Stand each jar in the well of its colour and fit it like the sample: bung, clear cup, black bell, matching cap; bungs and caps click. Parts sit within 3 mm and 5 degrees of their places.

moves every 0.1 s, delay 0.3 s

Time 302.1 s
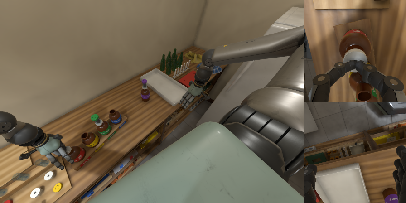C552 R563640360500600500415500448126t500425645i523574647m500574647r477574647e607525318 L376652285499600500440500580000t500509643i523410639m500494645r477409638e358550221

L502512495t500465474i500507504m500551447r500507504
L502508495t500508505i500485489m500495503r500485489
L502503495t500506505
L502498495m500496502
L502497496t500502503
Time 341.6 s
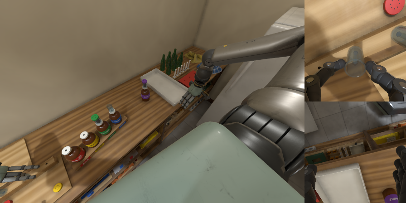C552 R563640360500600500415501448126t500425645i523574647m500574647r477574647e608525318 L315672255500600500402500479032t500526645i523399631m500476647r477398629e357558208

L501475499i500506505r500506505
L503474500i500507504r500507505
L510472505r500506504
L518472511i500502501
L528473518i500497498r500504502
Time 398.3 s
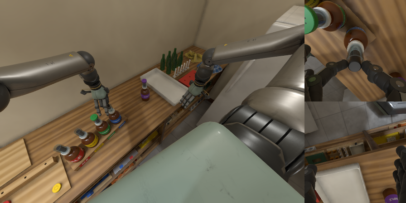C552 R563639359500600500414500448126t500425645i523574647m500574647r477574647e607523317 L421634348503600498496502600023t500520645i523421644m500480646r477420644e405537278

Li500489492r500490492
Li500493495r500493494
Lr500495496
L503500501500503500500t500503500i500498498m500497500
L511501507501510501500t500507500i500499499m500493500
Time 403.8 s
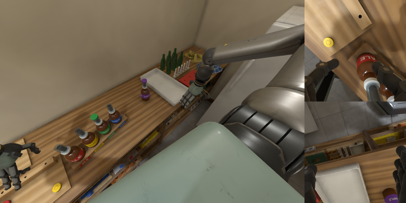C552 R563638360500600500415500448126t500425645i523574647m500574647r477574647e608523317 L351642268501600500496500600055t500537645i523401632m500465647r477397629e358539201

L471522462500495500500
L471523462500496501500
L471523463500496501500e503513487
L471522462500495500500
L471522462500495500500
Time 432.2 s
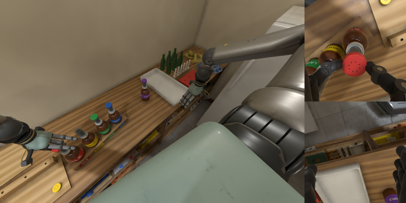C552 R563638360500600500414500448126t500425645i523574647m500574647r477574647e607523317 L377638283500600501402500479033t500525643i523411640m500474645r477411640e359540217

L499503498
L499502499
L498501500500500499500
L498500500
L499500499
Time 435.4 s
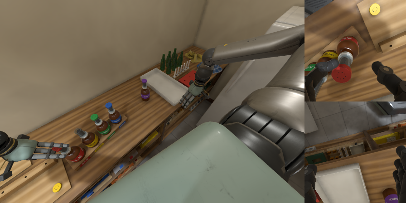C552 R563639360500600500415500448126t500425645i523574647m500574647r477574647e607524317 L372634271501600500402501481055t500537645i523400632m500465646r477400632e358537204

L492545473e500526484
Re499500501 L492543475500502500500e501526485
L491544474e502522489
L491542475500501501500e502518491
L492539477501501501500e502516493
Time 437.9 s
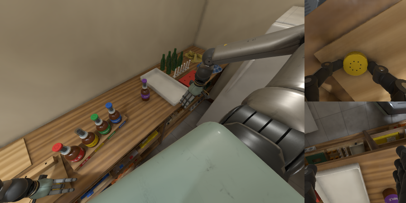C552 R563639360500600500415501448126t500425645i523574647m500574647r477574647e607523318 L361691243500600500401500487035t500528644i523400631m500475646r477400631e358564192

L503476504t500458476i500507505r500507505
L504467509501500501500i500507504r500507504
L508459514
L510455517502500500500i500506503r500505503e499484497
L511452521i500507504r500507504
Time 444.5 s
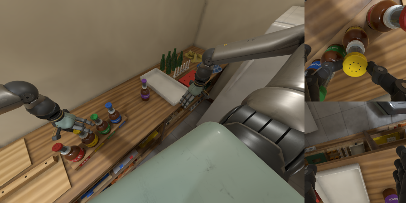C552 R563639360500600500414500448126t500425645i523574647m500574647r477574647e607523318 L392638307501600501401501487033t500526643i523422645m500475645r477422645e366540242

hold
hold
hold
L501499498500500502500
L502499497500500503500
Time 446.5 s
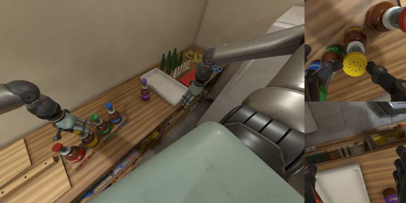C552 R563639360500600500414500448126t500425645i523574647m500574647r477574647e607523317 L393638305499600501401499487034t500526643i523422645m500475645r477422645e367539242

L500500498
L500501498
L499502498
L498501499500500499500
L497500499500500497500
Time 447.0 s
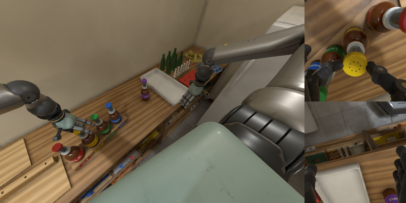C552 R563638360500600500414500448126t500425645i523574647m500574647r477574647e607523317 L393638306499600501401499487034t500526643i523422645m500475645r477422645e367539242

hold
L499499499
hold
hold
Lt500467485m500549471
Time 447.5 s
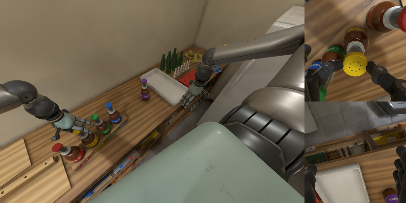C552 R563638360500600500414500448126t500425645i523574647m500574647r477574647e607523317 L393638306501600500401502487034t500526643i523422645m500475645r477422645e367540241

Lt500488496m500520494
Lt500501500m500501500
L499500498m500501500
Lt500501500m500501500
Lm500500499
Lt500502500i500498499m500498500r500498499
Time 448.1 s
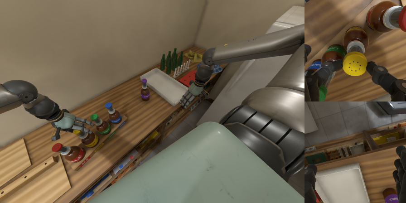C552 R563638360500600500414500448126t500425645i523574647m500574647r477574647e607523317 L393638306501600500401501487037t500528643i523422645m500473646r477422645e367540241

Lt500506501i500491495m500494500r500491495
Lt500508501i500486493m500494500r500483491
Lt500506501i500482489r500485491
L500498498t500502500i500486491m500498500r500488492
L500493498i500489492r500490492e502493502
L501487497i500493494e502486500
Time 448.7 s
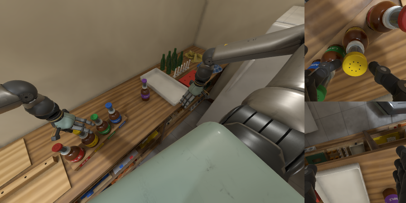C552 R563638360500600500414500448126t500425645i523574647m500574647r477574647e607523317 L393638306501600500401501487047t500533644i523415641m500468646r477415641e367540241

L503483493r500494495e502481497
L506481487t500500501i500498498e500484493
L513481476e496489486
L519484466e495486481
L522485459e496482479
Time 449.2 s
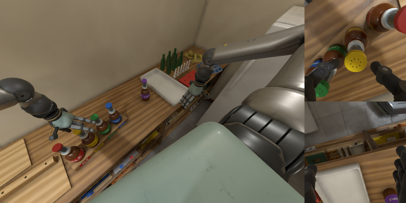C552 R563639360500600500414500448126t500425645i523574647m500574647r477574647e607523317 L394632304501600501401501487051t500535644i523399630m500466646r477399630e367533239

L524486456e496484478
L523488458
L521489462
L516491470
L512493478
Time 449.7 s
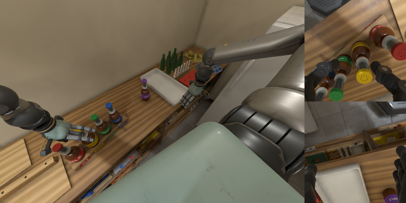C552 R563639360500600500415501448126t500425645i523574647m500574647r477574647e607523317 L404625287501600501401501487051t500535645i523398629m500466646r477398629e365526229

L506497487
L502499495
hold
hold
hold
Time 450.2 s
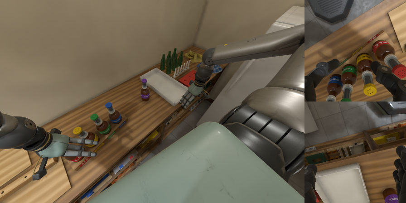C552 R563639360500600500414500448126t500425645i523574647m500574647r477574647e607523317 L411620274501600501401501487051t500535645i523398629m500466646r477398629e363525223

hold
hold
hold
hold
hold
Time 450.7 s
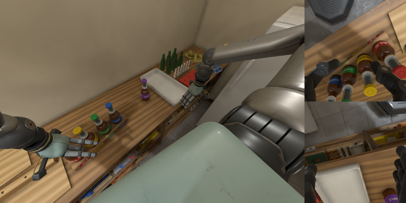C552 R563639360500600500414500448126t500425645i523574647m500574647r477574647e607523317 L412621273501600501401501487051t500535645i523398629m500466646r477398629e363525223

hold
hold
hold
hold
hold
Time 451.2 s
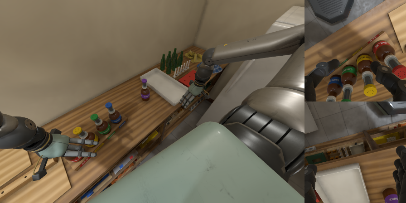C552 R563639360500600500415500448126t500425645i523574647m500574647r477574647e607523317 L412621273501600501401501487051t500535645i523398629m500466646r477398629e363525223

done
